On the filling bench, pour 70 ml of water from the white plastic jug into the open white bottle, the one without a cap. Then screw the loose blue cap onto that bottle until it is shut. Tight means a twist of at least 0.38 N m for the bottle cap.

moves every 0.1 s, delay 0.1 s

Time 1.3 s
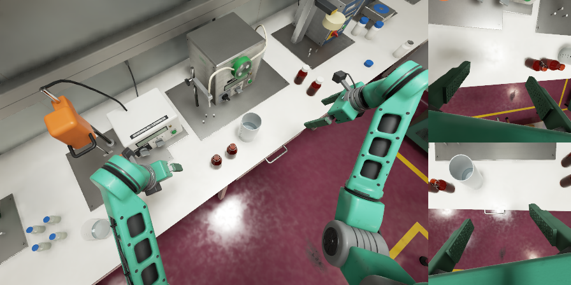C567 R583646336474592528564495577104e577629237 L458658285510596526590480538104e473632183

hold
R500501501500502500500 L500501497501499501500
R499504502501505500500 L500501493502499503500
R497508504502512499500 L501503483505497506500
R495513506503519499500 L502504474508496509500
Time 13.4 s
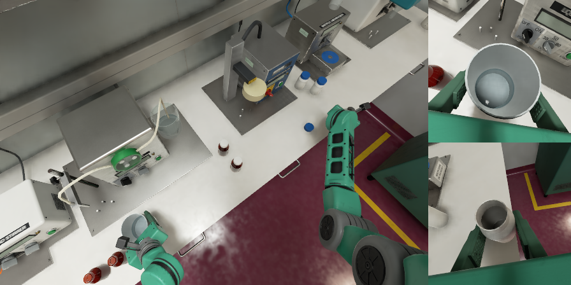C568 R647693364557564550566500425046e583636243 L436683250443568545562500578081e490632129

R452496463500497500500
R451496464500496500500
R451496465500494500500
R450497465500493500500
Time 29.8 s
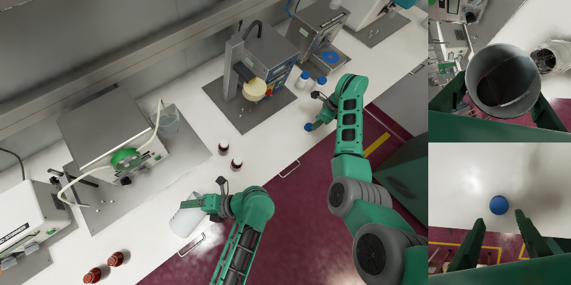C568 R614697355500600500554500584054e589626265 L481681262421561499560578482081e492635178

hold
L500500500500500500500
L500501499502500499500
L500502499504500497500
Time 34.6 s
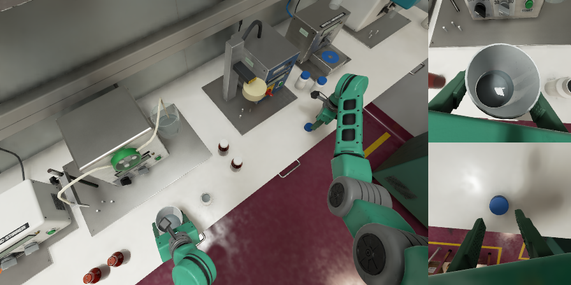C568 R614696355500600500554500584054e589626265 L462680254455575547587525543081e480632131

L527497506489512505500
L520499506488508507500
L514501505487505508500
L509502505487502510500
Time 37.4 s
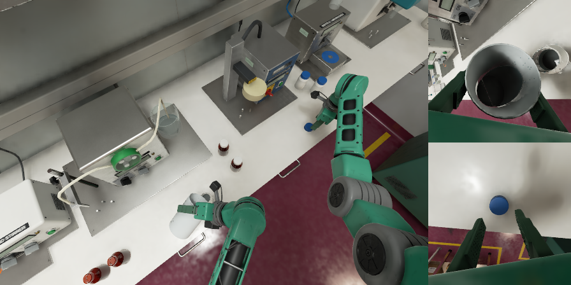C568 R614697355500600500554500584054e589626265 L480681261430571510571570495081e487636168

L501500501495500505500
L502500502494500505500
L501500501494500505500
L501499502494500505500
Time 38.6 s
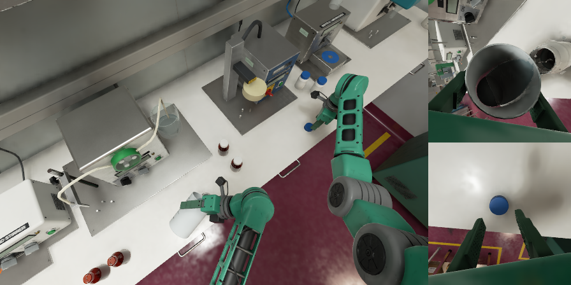C568 R614696355500600500554500584054e589626264 L481681262421562500561578483081e491635177

hold
hold
hold
hold
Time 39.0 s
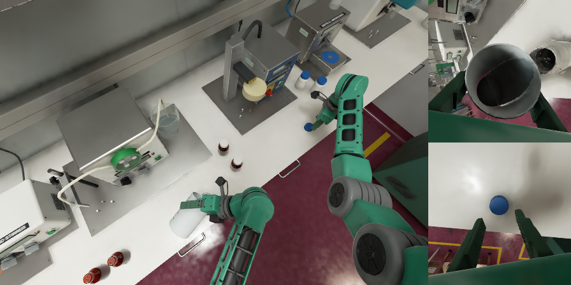C568 R614696355500600500554500584054e589626265 L481681262421562499561578483081e491635177

L500499500499500501500
hold
hold
hold
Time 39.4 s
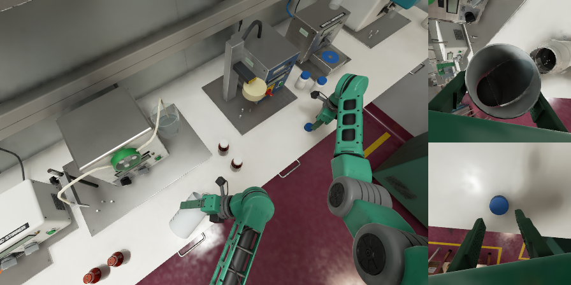C568 R614696355500600500554500584054e589626265 L481681262421561499560578483081e491635177

L500499500499500501500
hold
hold
hold
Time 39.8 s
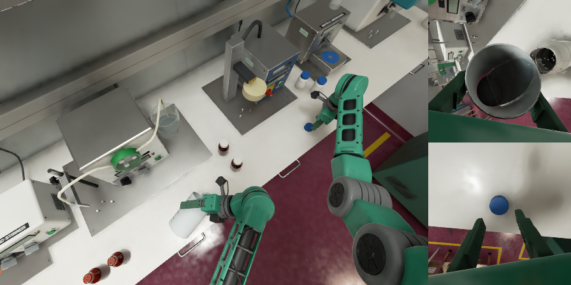C568 R614697355500600500554500584054e589626265 L481681262421561499560578482081e492634178

hold
hold
L500501500501500499500
L500502500504500497500
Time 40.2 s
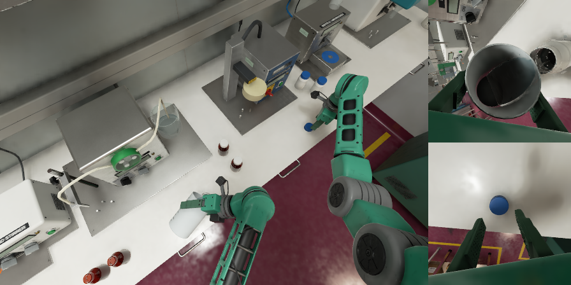C568 R614696355500600500554500584054e589626265 L481681262421561499560578482081e492634178

L499504499508500494500
L499504499510500491500
L499503499509500492500
L499501499507500494500
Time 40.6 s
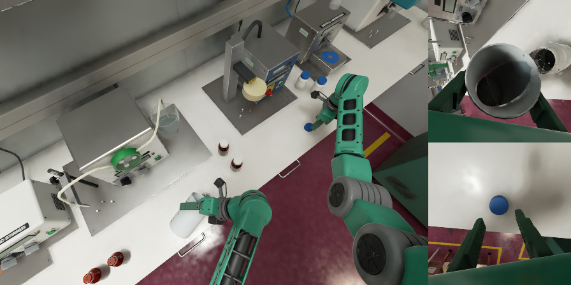C568 R614696355500600500554500584054e589626265 L481682262425566504566575489081e489636173

L498501498508500494500
L497500497510500491500
L496498495513500489500
L495495494515500488500
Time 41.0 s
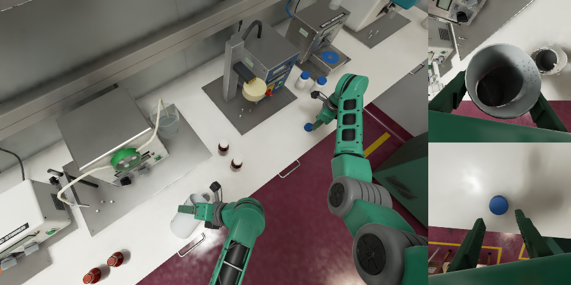C568 R614696355500600500554500584054e589626264 L480683262431571511572570496081e486637166

L494494493515500487500
L493492492515500487500
L492491493516500487500
L490490492516499488500
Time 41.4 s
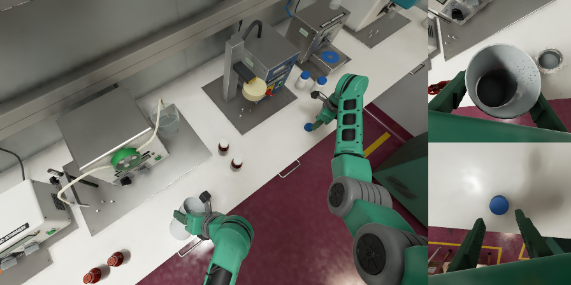C568 R614697355500600500554500584054e589626265 L478681259444579526582556509081e481637152

L485490493515496490500
L479489493514492491500
L472490495513488493500
L467491495512486495500
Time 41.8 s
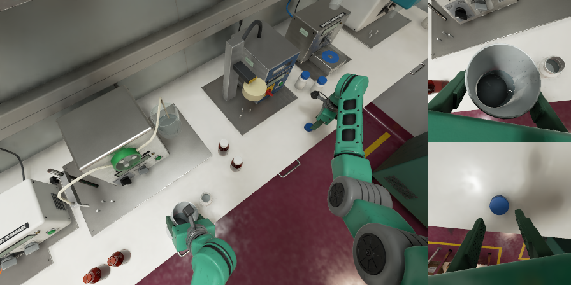C568 R614697355500600500554500584054e589626265 L473677256456579542590537524081e478634138

L464494495511484496500
L464497494511484496500
L464502494512483496500
L464505494512484496500
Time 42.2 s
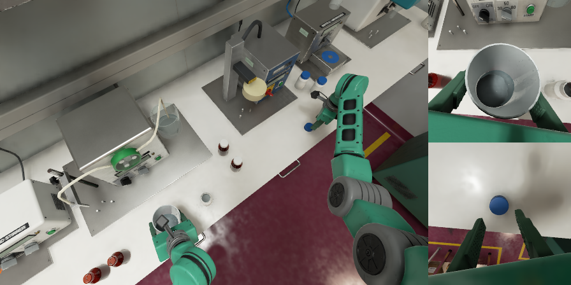C568 R614696355500600500554500584054e589626265 L461675254453576545586527544081e481632131

L463510494512484495500
L463513494512484495500
L466515494511484496500
L470516495509486497500
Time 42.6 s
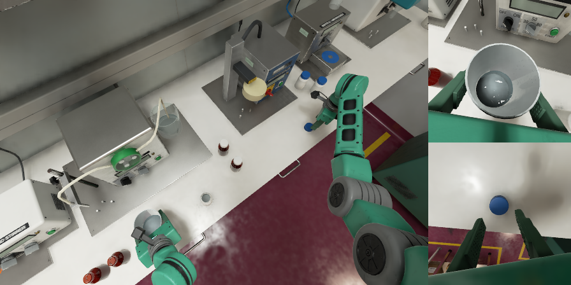C568 R614696355500600500554500584054e589626265 L447678252448572546575513564081e486631128

L477513496507490498500
L485509497505493498500
L493504498
hold
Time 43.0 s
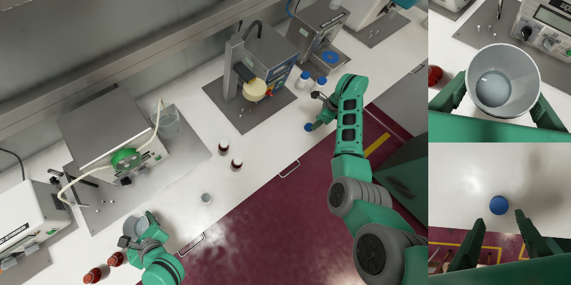C568 R614696355500600500554500584054e589626264 L436684250443568546563501578081e490632129

hold
hold
hold
hold
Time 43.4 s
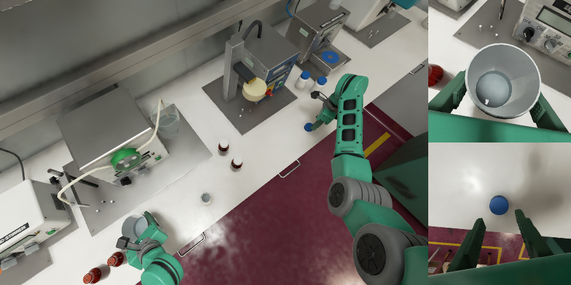C568 R614696355500600500554500584054e589626264 L435684250443568545562500578081e490632129

R500503501
R499507501
R498514502 L500502500
R497520502 L500504500
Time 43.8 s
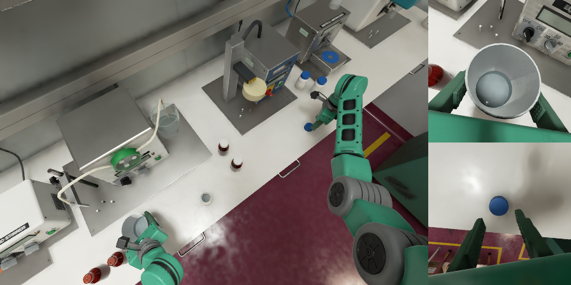C568 R614698356500600500554500584054e589626265 L435684250443568545562500578081e490632129

R497524502 L500508500
R497523502 L500509501
R498519502 L500510500
R499513501 L500508500
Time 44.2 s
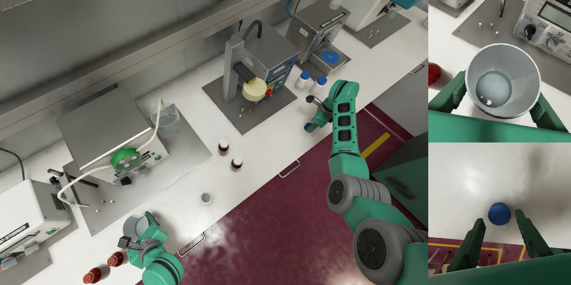C568 R613705356500600500554500584054e589626267 L435686250443569545562500578081e490632129

R500509500 L500506500
R500505500 L500503500
hold
hold
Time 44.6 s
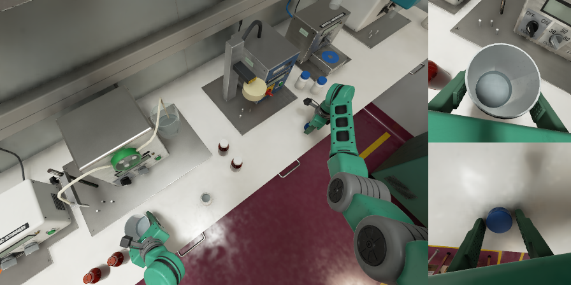C568 R613710356500600500554500584054e589626267 L435689250443568545562500578081e490632130

hold
R500500500500500500474 L500500500500500500523
hold
hold
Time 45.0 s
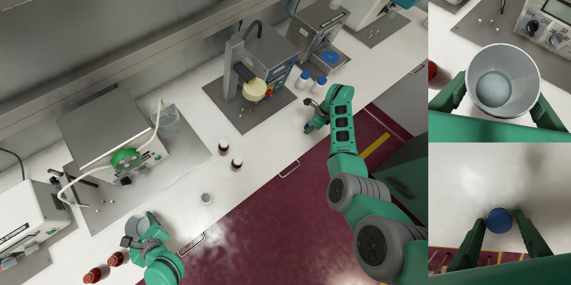C568 R613710357500600500554500584054e589626267 L435689250443568545562500578081e490632130

hold
hold
hold
hold
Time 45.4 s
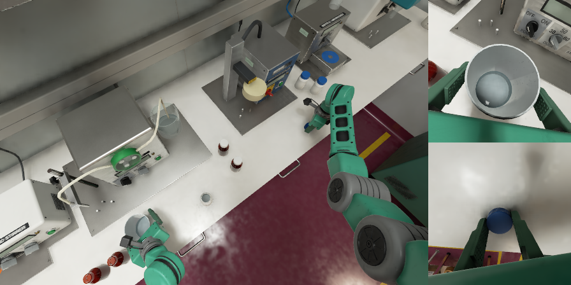C568 R613710357500600500554500584040e589626267 L435689250443568545562500578104e490632130

hold
hold
hold
R500498500 L501498498
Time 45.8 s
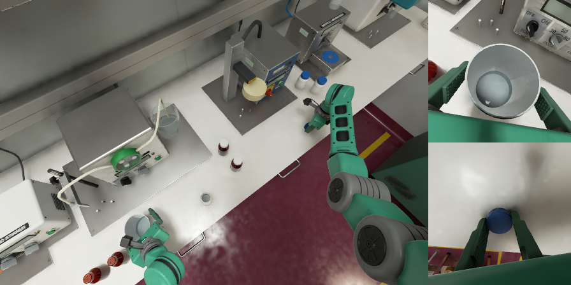C568 R613710357500600500554500584040e589626267 L435689250443568545562500578104e490632130

R500493500 L504494496
R497485498500499500500 L510487491
R491477494500496500500 L517480486
R481472487500492500500 L523473481
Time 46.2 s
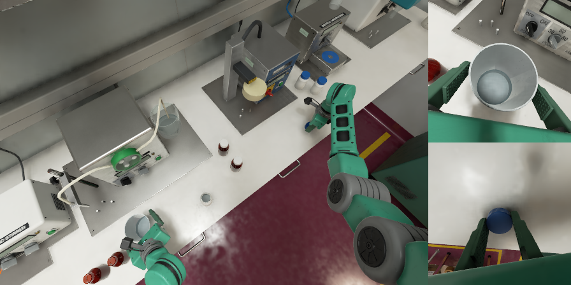C568 R613708356500600500554500584040e589626266 L437687249443568545562500578104e490631127

R469471479499488500500 L527468478
R460472473499485500500 L530470480501501500472
R455473470499482500500 L532477485501504500500
R453475468499481500500 L534490494502508501500
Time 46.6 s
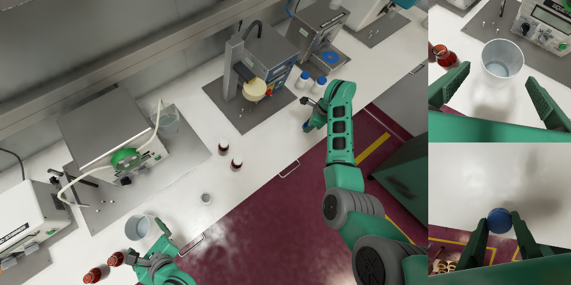C568 R602696350500600501541499591040e584629256 L447676241443568546563500578104e484626118

R451476468499480500500 L537503503504512501500
R450478467499480501500 L539514510506516502500
R450480467499480501500e493504468 L540520515507518503500e485496498
R450482466499480501500 L540522516508519504500e477499506
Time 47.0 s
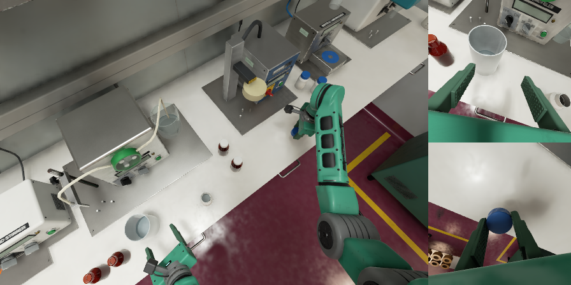C568 R587688339501600501520499598040e580631243 L459674240448566554571498571085e474623113

R449484466499480500500 L540522517509518504500
R448485466499479500500 L539521516510518504500
R447487465500479500500 L538520516511518505500
R448489466500479501500 L536519515511517505500
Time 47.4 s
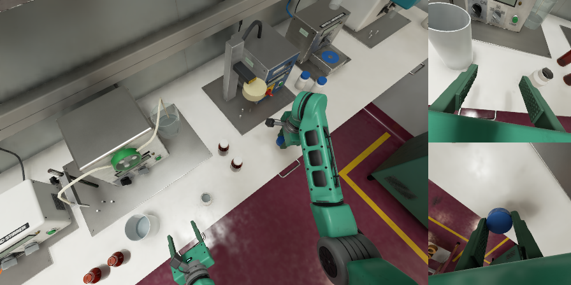C568 R565680324501600500490500600040e579631231 L476683247461555574587496549076e466623116

R448492465499479501500 L536519514512517506500
R448494466499479501500 L535518515512516506500
R448496465499479500500 L532518516511515505500
R448498465499479500500 L525515519509512504500
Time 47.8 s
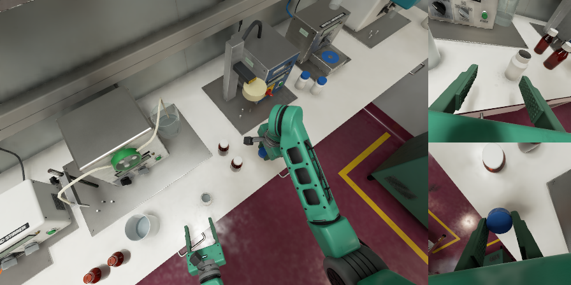C568 R548677312500600501467500594040e581630225 L487690252473541587595497531076e462626123

R447500465499479501500 L515514521507508503500
R447503465500479501500 L507510521504504502500
R447505465500479501500 L501507517
R447506465499479500500 L499503511
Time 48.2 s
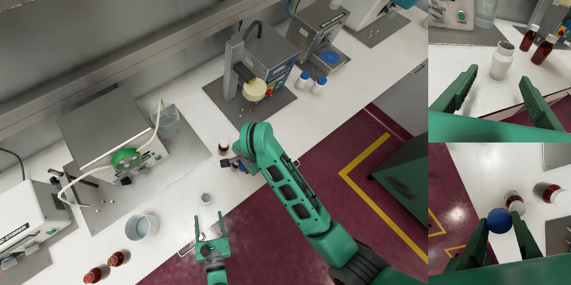C568 R526676297500600500439500579040e583630224 L496696261483529594598500517076e467631129

R447508465499479500500
R451510468500481501500
R459513473500484501500
R471513481499489501500
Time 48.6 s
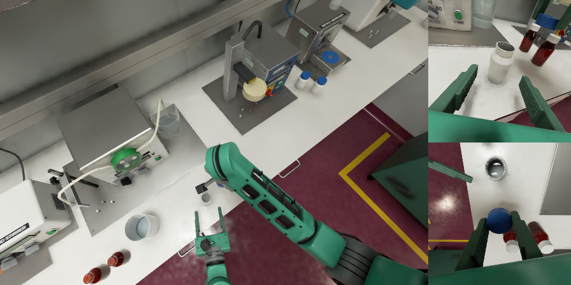C568 R506679284501600501420500560040e581631228 L496696264484529594599500517076e469632130

R482511489499493501500
R492507495
R498504498500499500500
hold
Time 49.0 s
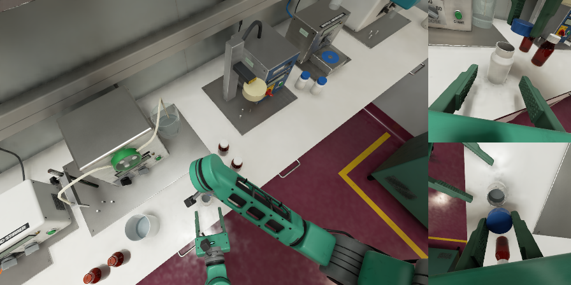C568 R498683279500600500414500551040e579631230 L496696264484529594599500517076e469632130

hold
hold
L499502503
L499503508
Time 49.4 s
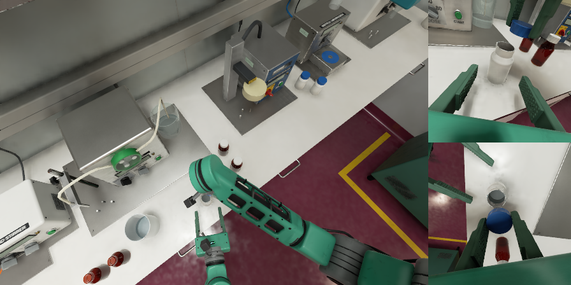C568 R498683279500600500414500551040e579631230 L496696264484529594599500517076e469632130

L498505516
L497505522
L495507525
L495507525
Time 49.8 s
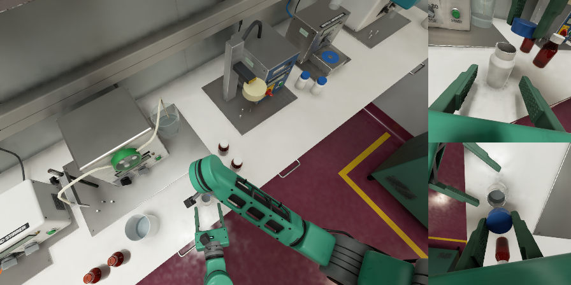C568 R498683279500600500414500551040e579631230 L495698269484529594599500517076e472633133

L496507521
L498505516
L499503510
L499502506
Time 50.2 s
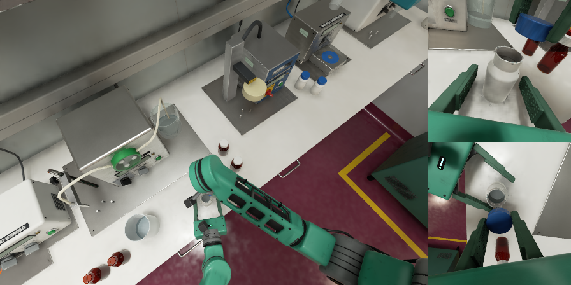C568 R498683279500600500414500551040e579631230 L493701277484529594599500517076e477636139

hold
hold
L500500500
L500500500500500500460
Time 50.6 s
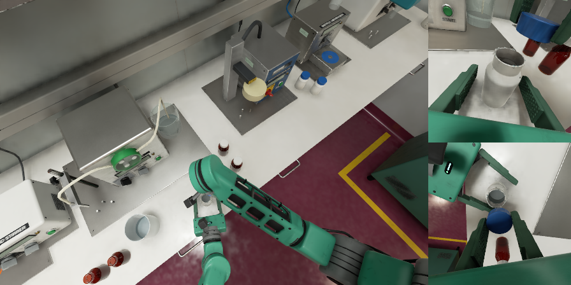C568 R498683279500600500414500551040e579631230 L493701279484529594599500517076e477636141

L500500500500500500460
L500500500500500500460
hold
hold
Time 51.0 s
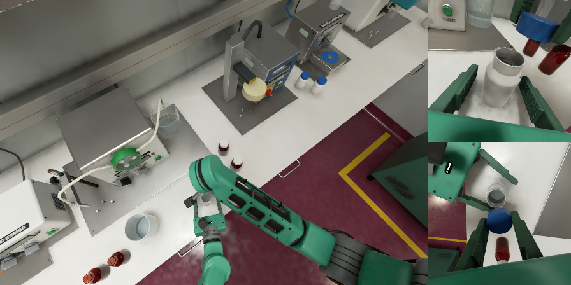C568 R498683279500600500414500551040e579631230 L493701279484529594599500517076e477636141

L500500500500500500460
hold
hold
hold
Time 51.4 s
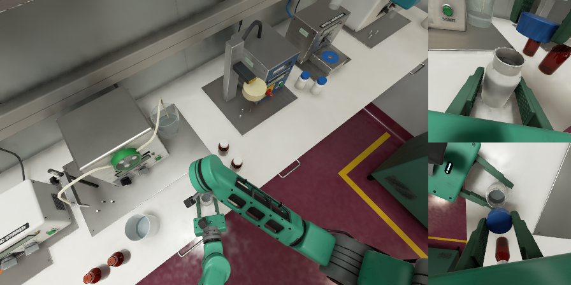C568 R498683279500600500414500551040e579631230 L493701279484529594599500517049e477636141

hold
hold
hold
hold
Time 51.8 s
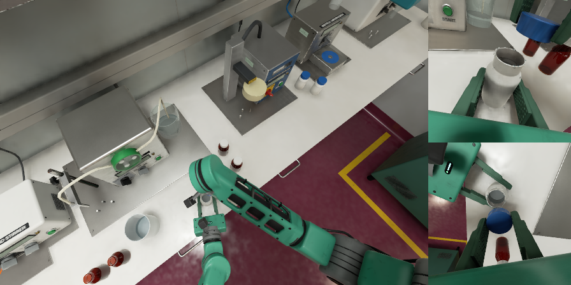C568 R498683279500600500414500551040e579631230 L493701279484529594599500517046e477636141

hold
R498501497
R496502494
R493504490
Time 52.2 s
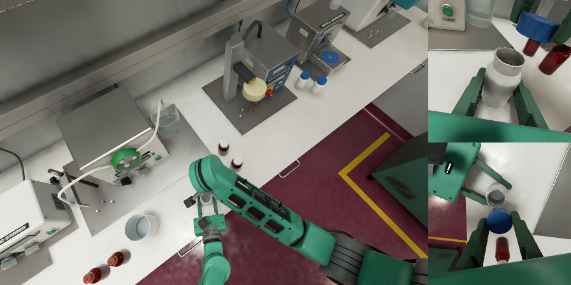C568 R498683278500600500414500551040e579631230 L493701279484529594599500517046e477636141

R491505487
R492504488
R494503490
R497504495
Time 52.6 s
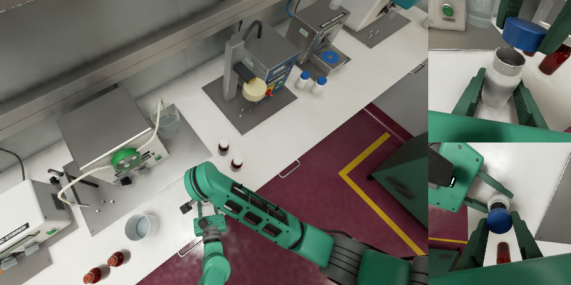C568 R495685274500600500414500551040e578632230 L493701279484529594599500517046e477636141

R498506498
R500507500
R500507500
R500507500
